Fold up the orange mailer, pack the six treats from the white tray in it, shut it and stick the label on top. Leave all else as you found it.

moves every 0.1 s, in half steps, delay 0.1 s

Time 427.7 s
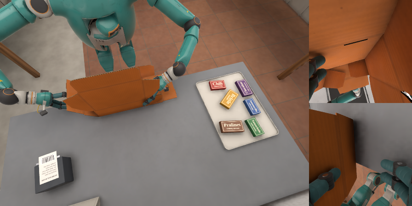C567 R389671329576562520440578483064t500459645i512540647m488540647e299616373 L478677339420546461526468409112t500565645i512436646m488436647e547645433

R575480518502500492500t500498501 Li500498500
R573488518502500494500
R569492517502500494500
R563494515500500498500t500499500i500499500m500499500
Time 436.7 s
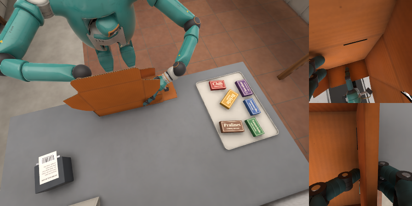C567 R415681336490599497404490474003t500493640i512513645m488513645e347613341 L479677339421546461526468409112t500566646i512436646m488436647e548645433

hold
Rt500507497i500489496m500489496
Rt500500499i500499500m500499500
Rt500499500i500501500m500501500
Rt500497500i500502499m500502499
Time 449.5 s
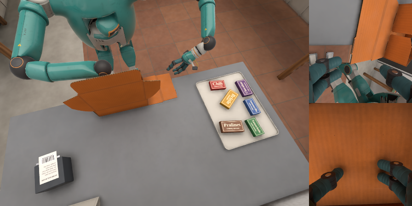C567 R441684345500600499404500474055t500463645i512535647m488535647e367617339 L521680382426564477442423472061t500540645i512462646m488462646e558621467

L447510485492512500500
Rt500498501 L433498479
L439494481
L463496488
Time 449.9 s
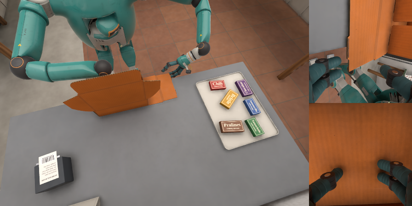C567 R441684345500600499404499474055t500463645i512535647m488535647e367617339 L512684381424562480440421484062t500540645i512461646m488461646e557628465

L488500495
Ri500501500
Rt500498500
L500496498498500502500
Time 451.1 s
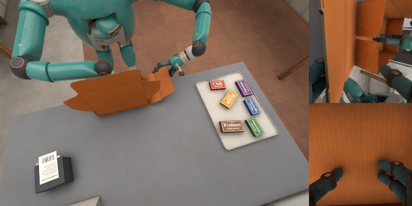C567 R441684345499600499404499474055t500463645i512536647m488535647e367617339 L499665364421558479444418485063t500540645i512460647m488460646e558628452

Rt500500501 L448460455i500503500m500502500
L440460467
Rm500501501 L439466477m500503500
L451472484t500501500i500502500m500501500
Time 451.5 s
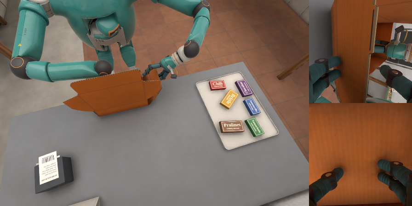C567 R441684345499600499404499474054t500464646i512535647m488536647e367617339 L487656356421558479444418485063t500540645i512460647m488460646e556629440

L506474498e506480502
L563474515i500501500
L593474525
L595478527
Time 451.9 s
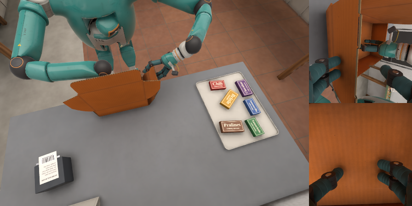C567 R441684345500600499404500474054t500464646i512535647m488535647e367617339 L492650357421558478444418485063t500541645i512461647m488460646e557625440

L595494525m500499500
Rt500500499 L597512523i500500499
L599520523502500498500
Rm500501501 L595524523502500496500i500499500
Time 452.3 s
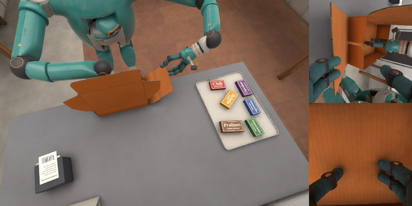C567 R441684345500600499404500474054t500463646i512535647m488535647e367617339 L514650363421558478444418485063t500541645i512461646m488460646e559620449

L579548518502500494500
Ri500501500 L559578513502502494500
L538598510502502490500
L514600503503500488500
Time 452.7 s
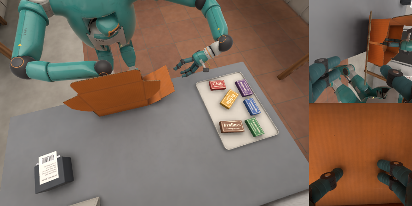C567 R441684345499600499404499474055t500463645i512535646m488535647e367617339 L530662366424561479441421485064t500541645i512460647m488460646e559621452

Rt500501501 L472574491502500490500
L433540481502500494500
Rm500500501 L413508476500498498500
L407486473500498502500
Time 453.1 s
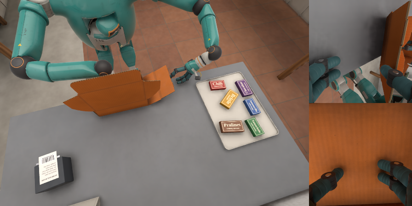C567 R441684345500600499404499474054t500464645i512535646m488536647e367617339 L521676364427566480436425484064t500541645i512460647m488460646e557628450

L411472474498500508500
L417468474498500510500
L423468474498500510500
Rt500501500 L425472474498500510500t500501500
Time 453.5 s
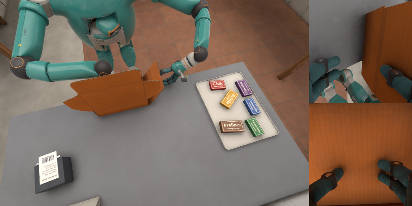C567 R441684345500600499404500474054t500464646i512535646m488536647e367617339 L502670359424561479441421484064t500541645i512460647m488460646e556631446

L427480476498500508500t500502501
L429486479498500506500
Rm500499500 L433490481498500506500e491512470
Re498500500 L437494483500500502500t500501500m500501500
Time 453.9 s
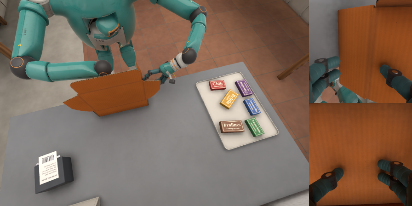C567 R441684345500600499404500474054t500464646i512535646m488536647e367617339 L486665354421557478445418486063t500540646i512460647m488460646e554635439

Ri500499500 L453500486505500488500t500501500i500501500
Rm500498501 L472504491507500474500t500499500i500503500m500503500
L484510495510500468500t500495500m500503500
L488510495510500466500t500489498i500508499m500508499
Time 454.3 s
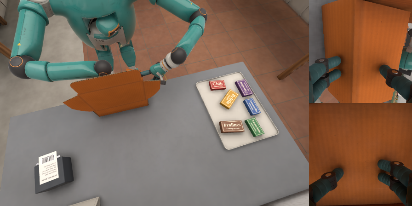C567 R441684345500600499404500474054t500464645i512535646m488536646e367616339 L478665352427566480436425483061t500539645i512461647m488461646e553633432

Rm500498501 L490510496510500466500t500501500i500501500m500501500
L492510496510500466500t500502500i500501500m500500501
Ri500500501 L492512496508500466500i500499501m500499501
L490514496508500466500t500500501i500501500
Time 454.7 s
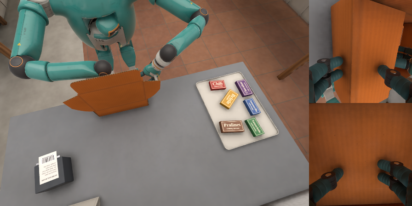C567 R441684345500600499404500474054t500464645i512535646m488536646e367616339 L476667352446583485420444479056t500537645i512464647m488463647e551627422

L490518496510500466500m500502500
Rm500498501 L494518496510500468500
L498512498505500480500
L500504498502500492500
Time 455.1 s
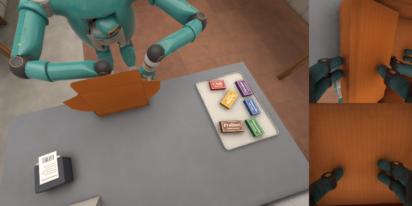C567 R441684345500600499404499474054t500463646i512535647m488535647e367616339 L475671351466594491410465476055t500536646i512465647m488464647e547624411

Rt500502500m500498501
hold
L500504498500500498500t500499500
L498508498502500490500t500495499i500503500m500504499
